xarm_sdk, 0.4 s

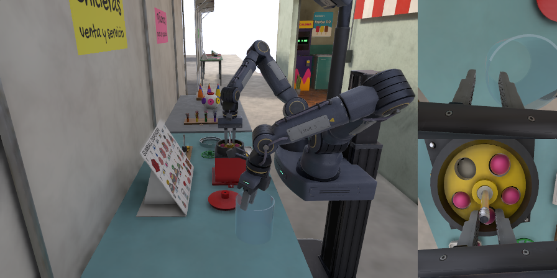R 385 -112 169, 0 0 -100, 100 -4 0, 23. L 369 391 153, 17 -13 -98, -58 -81 1, 33. Base. Camera 484 1148 641, 0 -94 -34, -100 1 -2
right.set_servo_cartesian([385.4, -111.8, 168.7, 179.9, 0.0, 87.7])
right.set_gripper_position(174)
left.set_servo_cartesian([368.8, 390.7, 153.3, 179.6, -12.2, -35.5])
left.set_gripper_position(254)
base.move(0.0, 0.0, 0.0)

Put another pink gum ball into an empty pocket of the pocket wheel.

right.set_servo_cartesian([385.4, -111.9, 169.1, 179.9, 0.0, 87.6])
right.set_gripper_position(290)
base.move(0.1, -0.1, 0.0)
